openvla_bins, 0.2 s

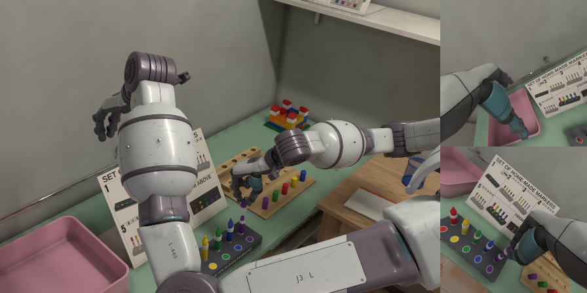R 73 158 1371, -6 83 55, -84 -34 42, 2, tips 22 41 153, 24 71 155, 9 56 79. L -224 -7 1074, -5 84 54, 77 38 -52, 119, tips 22 14 152, 30 -130 154, 6 -130 154. Base. Camera 1050, 6 -84 -54

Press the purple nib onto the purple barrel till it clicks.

128 135 132 128 128 128 0 128 128 128 128 128 128 128 128 128 128 128 128 128 128 128 255 128 128 128 128 128 128 128 128 128 128 128 128
